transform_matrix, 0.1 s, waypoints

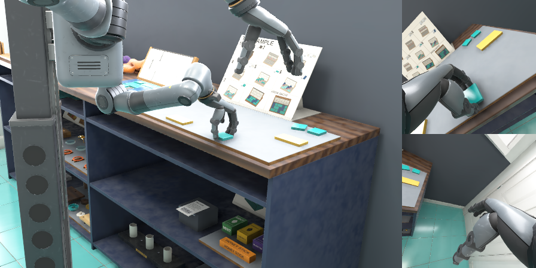R 431 -387 333, 0 -1 -100, 100 0 0, 96, tips 17 -13 122, 29 106 123, 6 107 125, -18 107 121. L 447 61 30, 0 0 -100, -86 -51 0, 44, tips 17 -16 123, 26 -76 125, 6 -76 125, -13 -41 59. Base. Camera 113 -1360 528, 17 93 -33, 98 -17 3
right matrix: 0.000 1.000 0.000 0.431 1.000 0.000 -0.009 -0.387 -0.009 0.000 -1.000 0.333; gripper: 0.096; thumb: 0.017 -0.013 0.122; index: 0.029 0.106 0.123; middle: 0.006 0.107 0.125; ring: -0.018 0.107 0.121
left matrix: 0.512 -0.859 -0.001 0.447 -0.859 -0.512 0.002 0.061 -0.002 0.000 -1.000 0.030; gripper: 0.044; thumb: 0.017 -0.016 0.123; index: 0.026 -0.076 0.125; middle: 0.006 -0.076 0.125; ring: -0.013 -0.041 0.059
base: 0.000 0.000 0.000

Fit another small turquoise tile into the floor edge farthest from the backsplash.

right matrix: 0.000 1.000 -0.001 0.430 1.000 0.000 0.000 -0.388 0.000 -0.001 -1.000 0.332
left matrix: 0.512 -0.859 -0.003 0.443 -0.859 -0.512 -0.008 0.092 0.005 0.006 -1.000 0.058; gripper: 0.029; thumb: 0.018 -0.026 0.122; index: 0.026 -0.071 0.125; middle: 0.006 -0.069 0.124; ring: -0.013 -0.042 0.058
